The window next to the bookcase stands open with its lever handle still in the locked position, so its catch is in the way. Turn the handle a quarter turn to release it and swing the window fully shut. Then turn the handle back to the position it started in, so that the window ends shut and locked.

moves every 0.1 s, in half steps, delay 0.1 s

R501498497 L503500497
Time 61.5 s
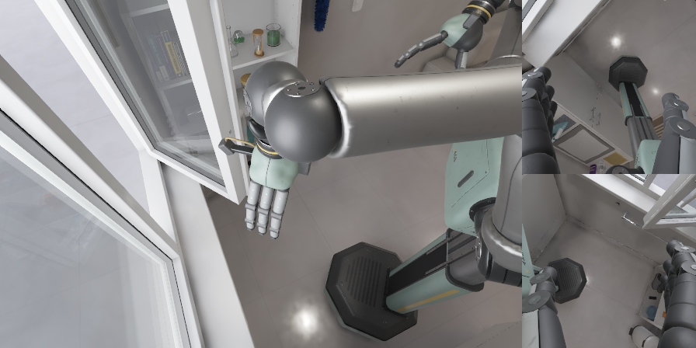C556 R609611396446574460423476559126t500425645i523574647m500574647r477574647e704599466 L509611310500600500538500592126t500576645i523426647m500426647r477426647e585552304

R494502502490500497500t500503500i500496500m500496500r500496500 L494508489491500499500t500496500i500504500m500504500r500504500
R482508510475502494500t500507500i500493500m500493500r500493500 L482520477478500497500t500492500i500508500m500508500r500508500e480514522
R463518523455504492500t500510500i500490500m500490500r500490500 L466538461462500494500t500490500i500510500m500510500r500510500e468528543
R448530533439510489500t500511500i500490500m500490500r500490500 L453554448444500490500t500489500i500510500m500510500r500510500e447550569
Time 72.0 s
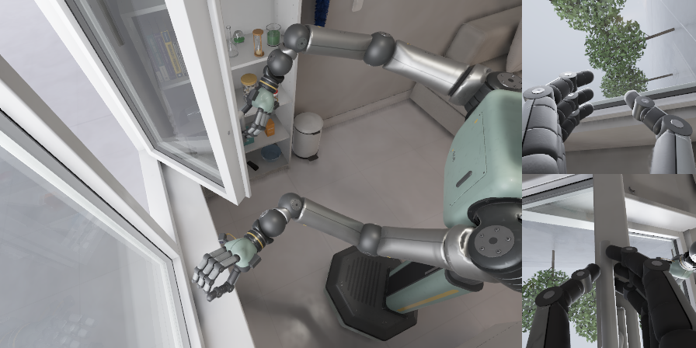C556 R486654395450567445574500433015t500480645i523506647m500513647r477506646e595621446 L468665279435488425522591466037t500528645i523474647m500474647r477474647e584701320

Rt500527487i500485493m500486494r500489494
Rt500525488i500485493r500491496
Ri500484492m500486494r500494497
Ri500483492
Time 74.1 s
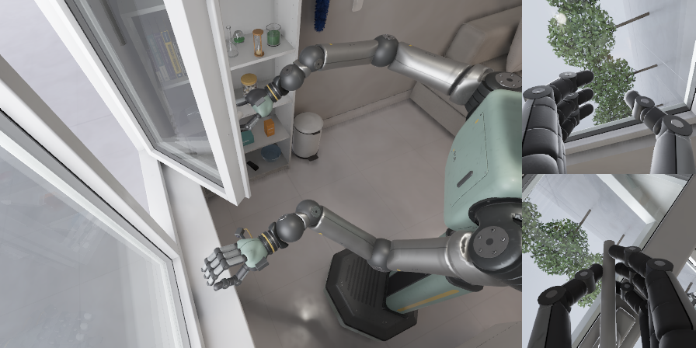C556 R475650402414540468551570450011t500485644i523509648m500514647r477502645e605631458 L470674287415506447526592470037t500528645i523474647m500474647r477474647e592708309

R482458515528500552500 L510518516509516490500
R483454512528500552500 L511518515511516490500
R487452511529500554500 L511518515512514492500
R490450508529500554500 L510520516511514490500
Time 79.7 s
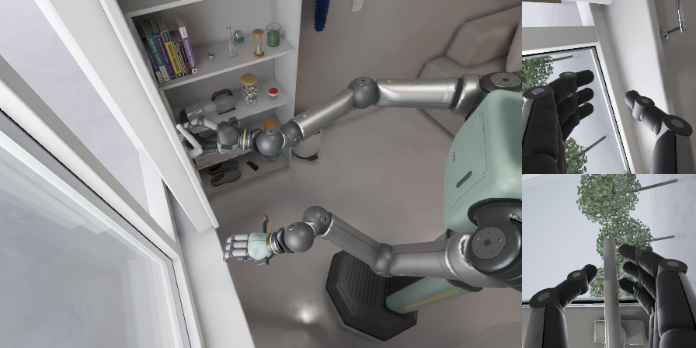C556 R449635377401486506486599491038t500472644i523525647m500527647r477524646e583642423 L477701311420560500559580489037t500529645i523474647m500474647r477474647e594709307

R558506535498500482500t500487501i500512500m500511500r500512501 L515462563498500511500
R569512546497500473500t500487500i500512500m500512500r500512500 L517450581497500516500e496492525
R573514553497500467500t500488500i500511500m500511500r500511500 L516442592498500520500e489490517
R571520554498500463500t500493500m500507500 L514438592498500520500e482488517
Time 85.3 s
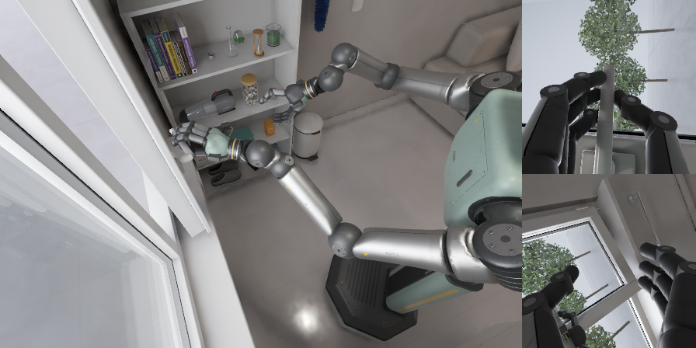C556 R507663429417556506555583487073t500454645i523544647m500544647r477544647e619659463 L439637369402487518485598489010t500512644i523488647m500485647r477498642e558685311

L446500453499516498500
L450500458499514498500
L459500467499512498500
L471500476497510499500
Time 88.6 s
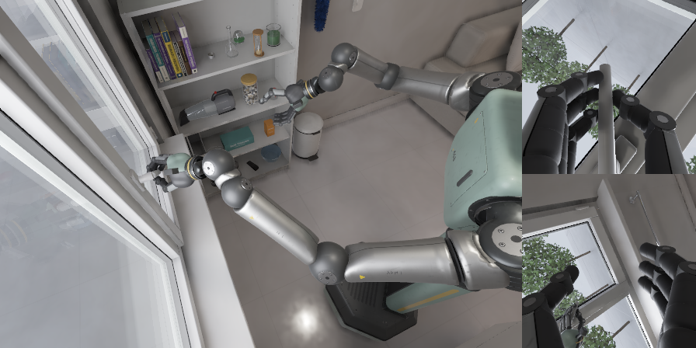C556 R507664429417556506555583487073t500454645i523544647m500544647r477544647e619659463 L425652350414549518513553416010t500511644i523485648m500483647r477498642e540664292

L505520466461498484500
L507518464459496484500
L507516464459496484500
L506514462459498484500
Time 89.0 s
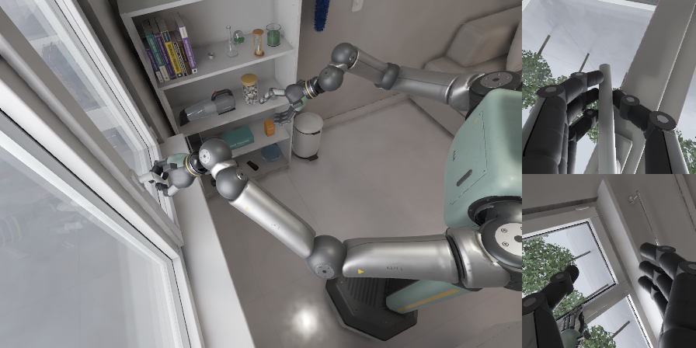C556 R507664429417556506555583487073t500454645i523544647m500544647r477544647e619659463 L427654346420560503518528406010t500511644i523485647m500483647r477498642e538657294

L508512461459498484500
L508510461459498484500
L508508461459498484500t500482491i500525488m500519493
L509506463461498486500
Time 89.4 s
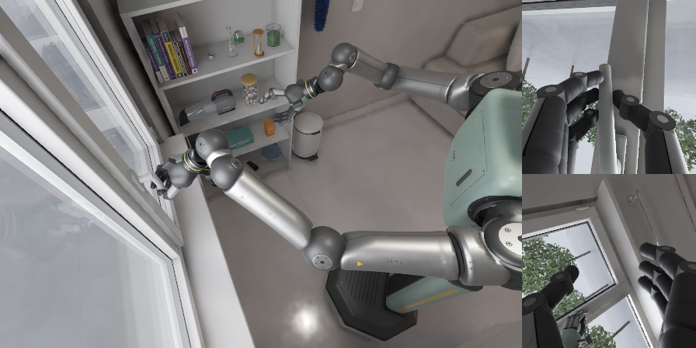C556 R507664429417556506555583487073t500454645i523544647m500544647r477544647e619659463 L429655341427567486519501402010t500511644i523484647m500483647r477498642e537650297

L507504464465498489500
L507502466469498489500
L506502468474498492500
L508502468478496493500t500479487i500521493m500518493
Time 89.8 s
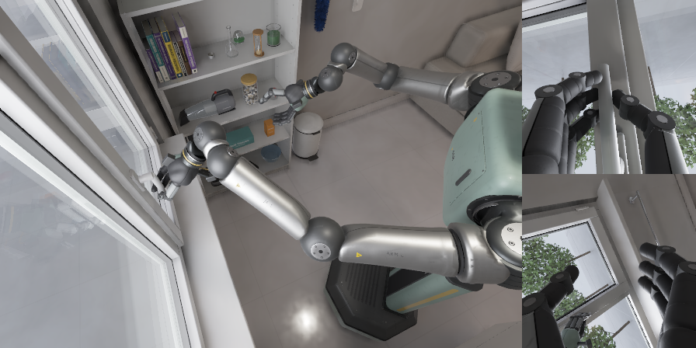C556 R507664430417556506555582486073t500454645i523544647m500544647r477544647e619659463 L430655339431568474518481404010t500510644i523482648m500482648r477498642e536645300

L509502465483496493500
R504494486 L509502463488498496500
hold
hold
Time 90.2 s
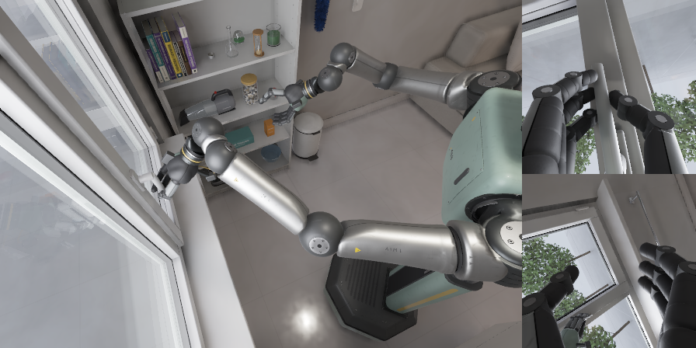C556 R507664430417556505555582486073t500454645i523544647m500544647r477544647e619659463 L431654338433568471518476405012t500507642i523477649m500477649r477497642e536643301

hold
L505504477t500487493i500520494m500518495
R504494492 L503502484494498500500t500496498i500508499m500507499r500501500
L504500488t500501500i500499500m500500501r500499500
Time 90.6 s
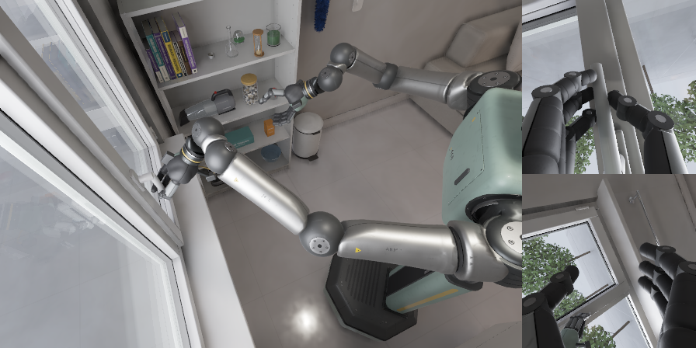C556 R507664429417556505555582487073t500454645i523544647m500544647r477544647e619659463 L431654338433568470518476405013t500507642i523476650m500476649r477497642e536643301

L503498490m500499500
R501498496 L502498493t500502500r500500499
R501500497 L502500499498500501500i500501499r500501499
R502500499 L501500502t500504500i500500499m500501498r500499499
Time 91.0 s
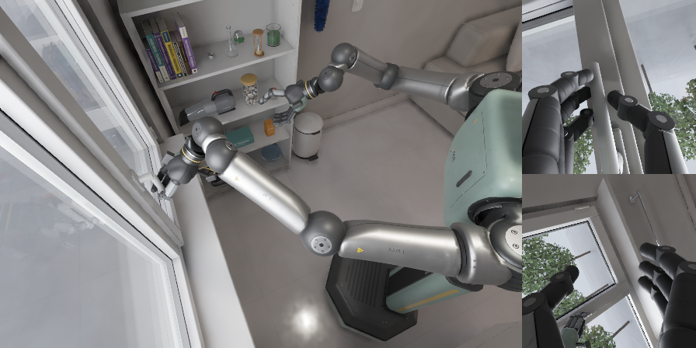C556 R507664429417556506555582487073t500454645i523544647m500544647r477544647e619659463 L431654337433568469518475405018t500508642i523473650m500472649r477494643e536641302

Lt500510501i500498498m500498498r500490501
L504496501t500515502i500496498m500495497r500483503
L511494501t500518502i500494497m500493498r500481503
L523492505t500518502i500493498m500492499r500483502
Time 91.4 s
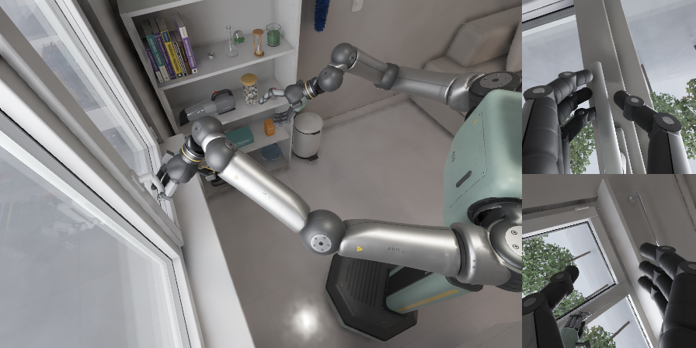C556 R507664429417556506555582487073t500454645i523544647m500544647r477544647e619659463 L431654338433568469518474405032t500520644i523470647m500470647r477481645e536641303

L537494511t500517501i500492499m500491500r500485501
L557500512t500515501i500491500m500490500r500486501
L570512512t500514500i500490500m500489500r500486501
L573530509t500513500i500490500m500490500r500488500
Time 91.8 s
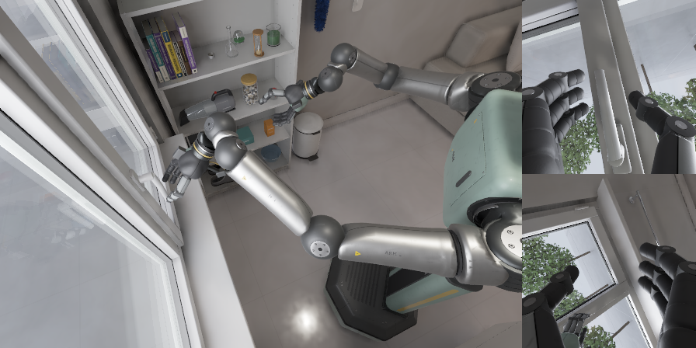C556 R507664429417556506555582487073t500454645i523544647m500544647r477544647e619659463 L441654341433568469518474405061t500537645i523461646m500459647r477464646e537651302

L571548505t500509500i500494500m500494500r500492500
L565562499i500498500m500498500
L558568495500498500500m500501500
L548568492m500502500
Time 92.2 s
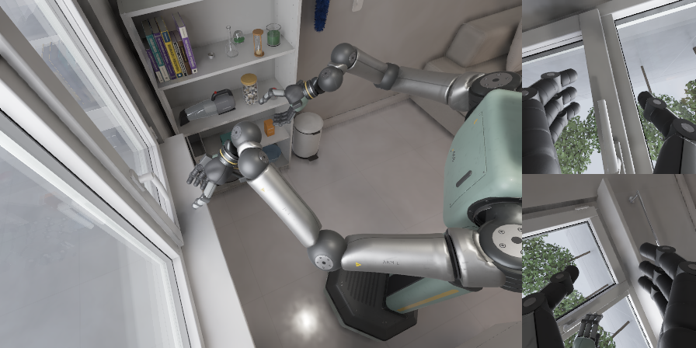C556 R507664429417556506555582487073t500454645i523544647m500544647r477544647e619659463 L455667342433567469518475405074t500545645i523455646m500453647r477456646e543668298

L537560492
L528548490
L521534493m500501500
L511516496
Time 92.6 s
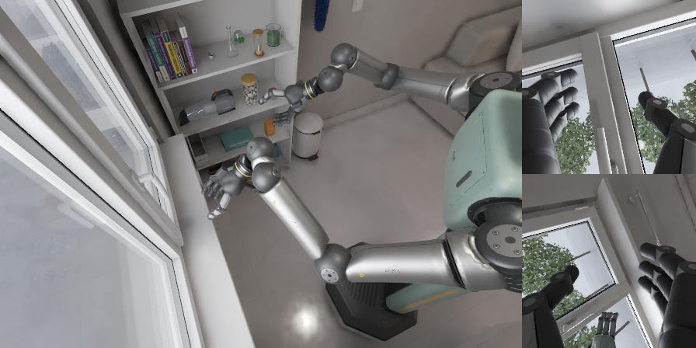C556 R507664429417556506555582487073t500454645i523544647m500544647r477544647e619659463 L461678341433567469518474405073t500546645i523455646m500455647r477456646e547676294

hold
L501498497
hold
hold
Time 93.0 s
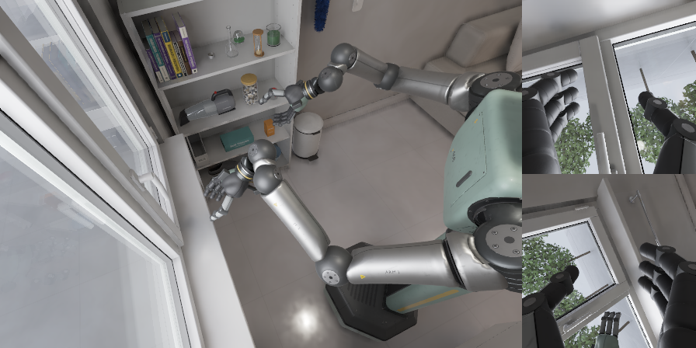C556 R507664429417556506555582487073t500454645i523544647m500544647r477544647e619659463 L462679340433568469518474405073t500546645i523455646m500455647r477456646e547676294

hold
L504498499
hold
hold
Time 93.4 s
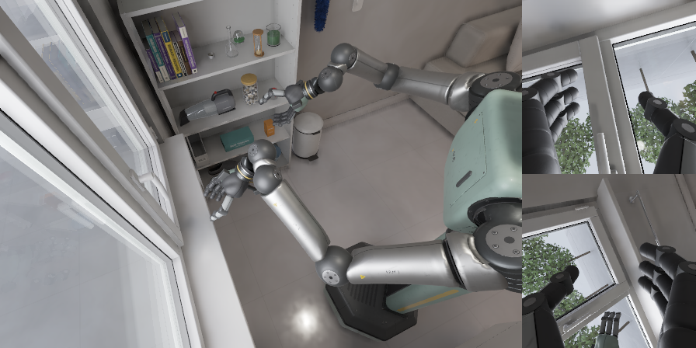C556 R507664429417556506555582487073t500454645i523544647m500544647r477544647e619659463 L462679340433568469518474405073t500546645i523455646m500455647r477456646e547676294

hold
hold
hold
hold
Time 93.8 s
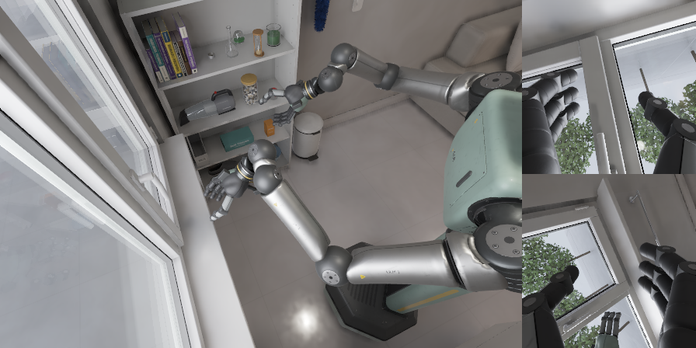C556 R507664429417556506555582487073t500454645i523544647m500544647r477544647e619659463 L462679340433568469518474405073t500546645i523455646m500455647r477456646e547676294

done
